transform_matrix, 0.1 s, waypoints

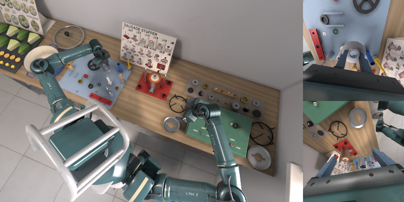R 441 -185 326, 10 41 -91, -100 2 -10, 110. L 438 440 169, 0 0 -100, 100 0 0, 35. Base. Camera 135 -178 1081, 30 20 -93, 60 -80 2
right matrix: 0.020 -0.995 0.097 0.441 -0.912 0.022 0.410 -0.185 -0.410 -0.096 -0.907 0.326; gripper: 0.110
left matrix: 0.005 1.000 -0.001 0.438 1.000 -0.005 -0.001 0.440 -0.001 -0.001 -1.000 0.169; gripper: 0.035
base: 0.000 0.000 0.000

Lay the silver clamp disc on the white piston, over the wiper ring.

right matrix: 0.020 -0.995 0.097 0.442 -0.912 0.022 0.410 -0.185 -0.410 -0.096 -0.907 0.325
left matrix: 0.005 1.000 -0.001 0.466 1.000 -0.005 0.000 0.380 0.000 -0.001 -1.000 0.212; gripper: 0.000
